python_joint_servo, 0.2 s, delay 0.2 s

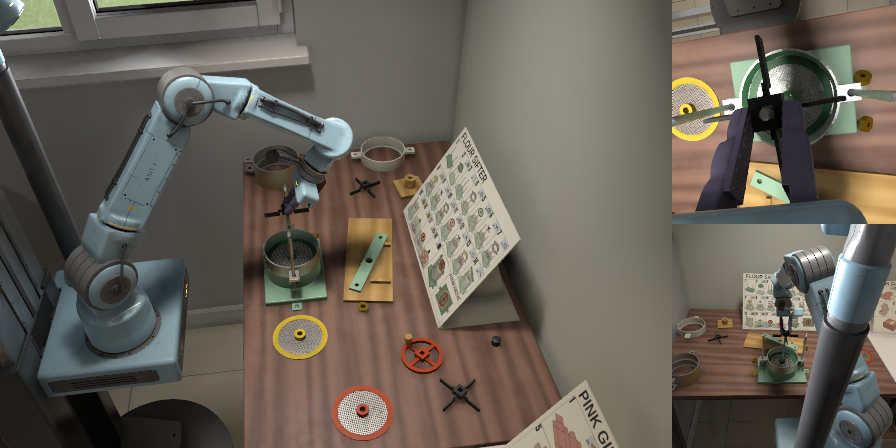R joints -37 36 -26 93 -16 110 -34, 457 177 227, -58 -2 -82, -5 100 1, 21. Torso joints 519. Camera 468 -950 1153, 6 74 -67, 99 -12 -4
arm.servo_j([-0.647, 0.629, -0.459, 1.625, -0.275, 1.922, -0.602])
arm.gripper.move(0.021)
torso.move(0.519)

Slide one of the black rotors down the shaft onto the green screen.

arm.servo_j([-0.644, 0.649, -0.459, 1.641, -0.237, 1.877, -0.582])
arm.gripper.move(0.000)
